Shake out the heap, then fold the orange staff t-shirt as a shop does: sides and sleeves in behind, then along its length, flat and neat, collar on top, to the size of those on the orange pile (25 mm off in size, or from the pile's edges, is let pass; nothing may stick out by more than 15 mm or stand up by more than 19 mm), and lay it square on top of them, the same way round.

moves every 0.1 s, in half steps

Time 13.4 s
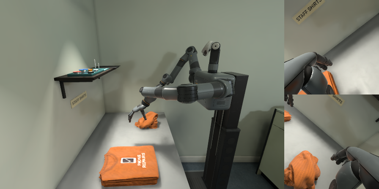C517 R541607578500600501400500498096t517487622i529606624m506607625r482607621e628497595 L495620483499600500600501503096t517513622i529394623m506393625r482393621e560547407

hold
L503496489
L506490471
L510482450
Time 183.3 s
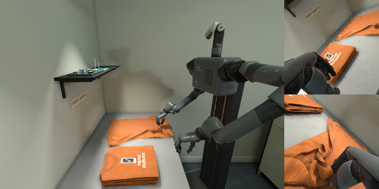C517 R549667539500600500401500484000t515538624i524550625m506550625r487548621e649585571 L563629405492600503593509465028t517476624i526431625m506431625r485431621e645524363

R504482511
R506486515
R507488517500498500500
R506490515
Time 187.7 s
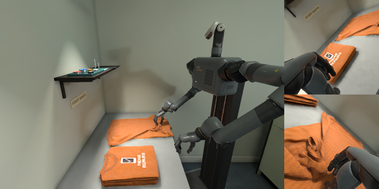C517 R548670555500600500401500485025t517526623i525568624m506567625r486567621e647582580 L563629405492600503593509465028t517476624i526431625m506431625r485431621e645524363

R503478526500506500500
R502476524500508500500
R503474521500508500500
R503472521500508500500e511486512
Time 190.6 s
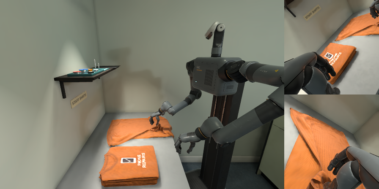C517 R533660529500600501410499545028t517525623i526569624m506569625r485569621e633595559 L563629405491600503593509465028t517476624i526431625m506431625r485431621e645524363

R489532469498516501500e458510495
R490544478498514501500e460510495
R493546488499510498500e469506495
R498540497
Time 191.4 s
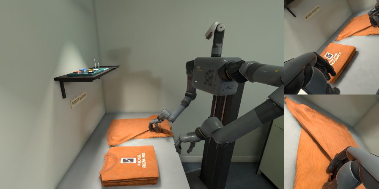C517 R531674524500600500416500554028t517525623i526569624m506569625r485569621e622597558 L563629405492600503593509465028t517476624i526431625m506431625r485431621e645524363

hold
Rt500502500i500499500m500498500r500497500
Rt500505500i500496500m500495500r501494500
Rm500495500
Rt500504500i500496500m500495500r501494500
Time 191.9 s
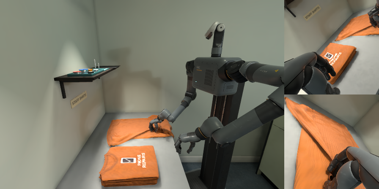C517 R531673524500600500416500554020t517529623i525566625m506564625r486563621e622597558 L563629405491600503593509465028t517476624i526431625m506431625r485431621e645524363

Rt500504500i500496500m500495500r501494500
Rt500504500i500496500m500495500r501494500
Rt500504500i500495500m500495500r501494499
Rt500504500i500495500m500495500r501494499
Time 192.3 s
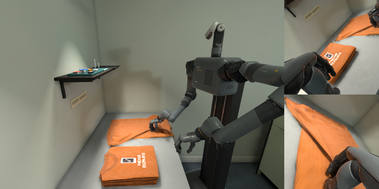C517 R531673524500600500416500554010t517533624i525561625m506559625r487556621e622597558 L563629405492600503593509465028t517476624i526431625m506431625r485431621e645524363

Rt500504500i500495500m500494500r501494500
Rt500504500i500495500m500494500
Rt500504500i500495500m500494500r500495500
Rt500504500i500495500m500494500r500496500
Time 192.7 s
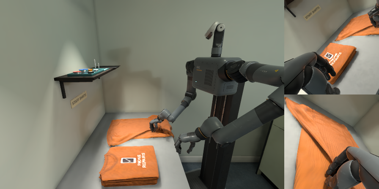C517 R531673524500600500416500554000t517538624i524555625m506552625r487550621e622597558 L563629405492600503593509465028t517476624i526431625m506431625r485431621e645524363

Rt500505500i499495500m500495499
Rt500505500i499494499
Rt500507500i499494499
Rt500507498i500495498m500496498
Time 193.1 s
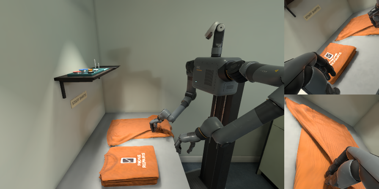C517 R531673524500600500416500554000t517538625i524553626m506551626r487548621e622597558 L563629405492600503593509465028t517476624i526431625m506431625r485431621e645524363

Rt502518493i499489496m500493497
Rt503528488i499483493m500490495
Rt504532486i498481492m500489495
Rm500489494
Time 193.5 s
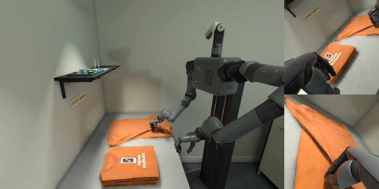C517 R531673524500600500416500554000t517540624i524550625m506550626r487548621e622597558 L563629405492600503593509465028t517476624i526431625m506431625r485431621e645524363

hold
Rt504530486
hold
hold
R501492502
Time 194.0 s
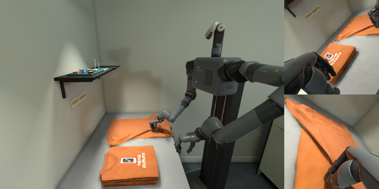C517 R531673524500600500416500554000t516541624i523547624m506551626r487548621e622597558 L563629405492600503593509465028t517476624i526431625m506431625r485431621e645524363

R499484503
R499476505
R498474508
R496476509
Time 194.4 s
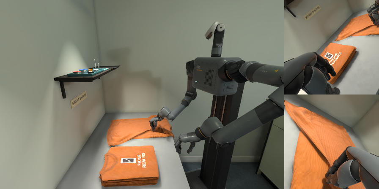C517 R530669525500600500416500554000t515541624i523547624m506551626r487548621e624597559 L563629405492600503593509465028t517476624i526431625m506431625r485431621e645524363

R493480511500498500500
R490482515
R488486519
R485488522
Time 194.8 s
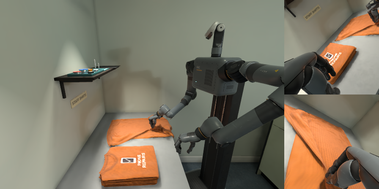C517 R528665528500600500415500553000t515541624i523547624m506551626r487548621e624597561 L563629405492600503593509465028t517476624i526431625m506431625r485431621e645524363

R481490523
R481494523
R484498523
R485502522
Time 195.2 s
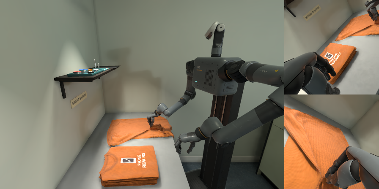C517 R525664533500600500415500553000t515541624i523547624m506551626r487548621e622596563 L563629405492600503593509465028t517476624i526431625m506431625r485431621e645524363

R487508521
R486510520e488498511
R489512518e488498511
R492512514
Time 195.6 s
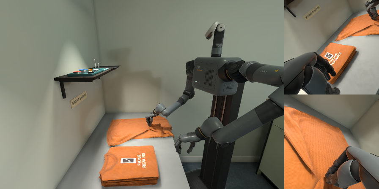C517 R522666537500600500415500553000t515541624i523547624m506551626r487548621e620596565 L563629405492600503593509465028t517476624i526431625m506431625r485431621e645524363

R493508508
R498504504
hold
R500500500
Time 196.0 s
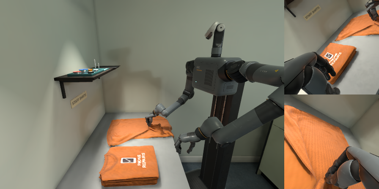C517 R521667538500600500415500553000t515541624i523547624m506551626r487548621e619596565 L563629405491600503593509465028t517476624i526431625m506431625r485431621e645524363

hold
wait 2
R498502504
R493504508
R489508513
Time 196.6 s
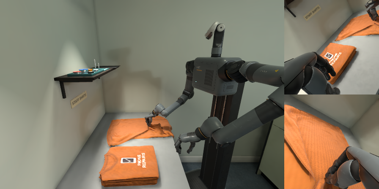C517 R520668540500600500415500553000t515541624i523547624m506551626r487548621e619596565 L563629405491600503593509465028t517476624i526431625m506431625r485431621e645524363

R487512514
R488514516
R489514513
R492516509
